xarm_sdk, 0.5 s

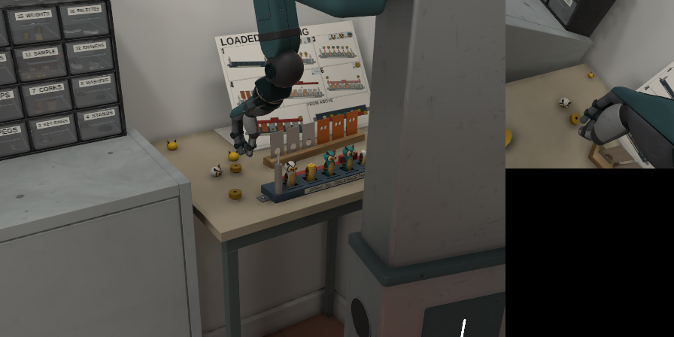R 431 166 63, 1 -1 -100, 92 40 0, 3, tips 15 37 124, 24 55 125, 6 55 125. Base. Camera -693 450 551, 88 -23 -42, -27 -96 -2
arm.set_servo_cartesian([431.2, 166.1, 62.9, 179.8, 1.0, 113.3])
arm.set_gripper_position(26)
arm.move_thumb(15.4, 37.1, 123.9)
arm.move_index(23.6, 55.2, 125.1)
arm.move_middle(6.1, 54.8, 125.3)
base.move(0.0, 0.0, 0.0)

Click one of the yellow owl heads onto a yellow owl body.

arm.set_servo_cartesian([446.1, 165.2, 63.6, 186.5, 6.3, 122.7])
arm.set_gripper_position(271)
arm.move_thumb(15.4, 22.9, 124.0)
arm.move_index(23.7, 68.9, 125.5)
arm.move_middle(6.1, 68.6, 124.7)
